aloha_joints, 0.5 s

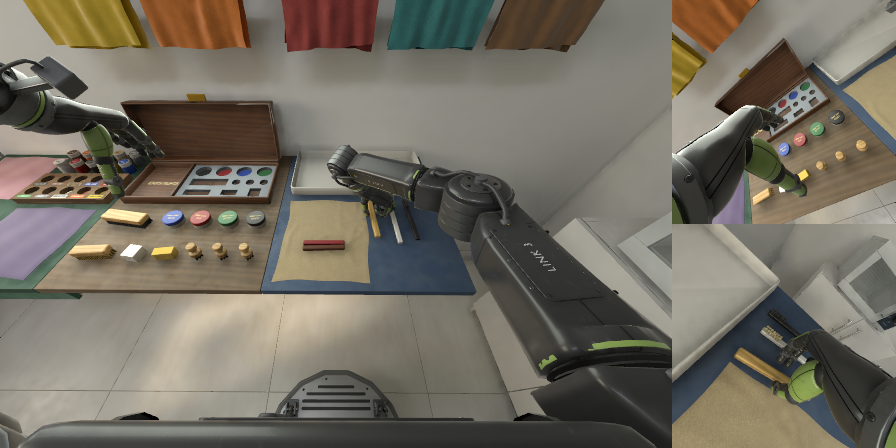R joints 83 3 -98 50 -117 104 -47, 589 -119 826, 0 0 -100, 8 -100 0, 29, tips 15 25 125, 24 68 126, 6 69 125, -10 40 66, -22 39 60. L joints 74 72 -37 113 77 -97 33, 442 361 1088, 0 0 -100, -100 0 0, 96, tips 15 12 123, 21 -106 124, 4 -106 125, -13 -107 122, -28 -104 102. Torso joints 364. Base. Head 0 49. Camera 101 3 1330, 66 0 -75, 0 -100 0
[1.295, 1.256, -0.648, 1.971, 1.350, -1.691, 0.580, 1.00, 0.015, 0.012, 0.123, 0.021, -0.106, 0.124, 0.004, -0.106, 0.125, -0.013, -0.107, 0.122, -0.028, -0.104, 0.102, 1.445, 0.057, -1.711, 0.880, -2.046, 1.819, -0.827, 0.30, 0.015, 0.025, 0.125, 0.024, 0.068, 0.126, 0.006, 0.069, 0.125, -0.010, 0.040, 0.066, -0.022, 0.039, 0.060, 0.364, 0.000, 0.000, 0.000, 0.002, 0.850]

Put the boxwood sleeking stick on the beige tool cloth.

[1.295, 1.256, -0.648, 1.972, 1.350, -1.691, 0.580, 1.00, 0.015, 0.012, 0.123, 0.021, -0.106, 0.124, 0.004, -0.106, 0.125, -0.013, -0.107, 0.122, -0.028, -0.104, 0.102, 1.431, 0.053, -1.717, 0.869, -2.052, 1.804, -0.826, 0.30, 0.015, 0.024, 0.125, 0.024, 0.068, 0.126, 0.006, 0.069, 0.125, -0.010, 0.040, 0.066, -0.022, 0.039, 0.060, 0.364, 0.000, 0.000, 0.000, 0.002, 0.850]
